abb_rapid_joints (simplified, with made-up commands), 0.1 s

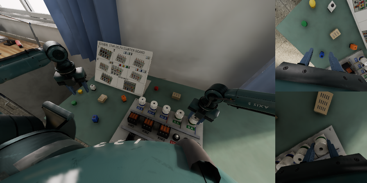R joints 91 29 -117 93 -90 64 81, 465 -130 52, 0 0 -100, -30 -96 0, 38. L joints 118 102 -118 121 85 -92 -119, 302 448 171, 2 -1 -100, 65 -76 2, 52. Torso joints 421. Base. Head 25 47. Camera 102 33 549, 62 29 -73, 42 -91 0
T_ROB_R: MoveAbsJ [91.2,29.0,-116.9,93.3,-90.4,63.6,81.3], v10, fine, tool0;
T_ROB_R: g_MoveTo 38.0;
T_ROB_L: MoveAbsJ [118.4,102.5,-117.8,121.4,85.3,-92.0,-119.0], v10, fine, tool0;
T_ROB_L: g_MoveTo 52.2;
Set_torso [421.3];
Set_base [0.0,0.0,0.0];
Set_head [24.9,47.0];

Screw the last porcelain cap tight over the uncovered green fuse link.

T_ROB_R: MoveAbsJ [90.7,29.3,-116.2,93.3,-90.9,64.1,111.6], v30, fine, tool0;
T_ROB_R: g_MoveTo 0.0;
Set_base [0.0,0.1,0.0];
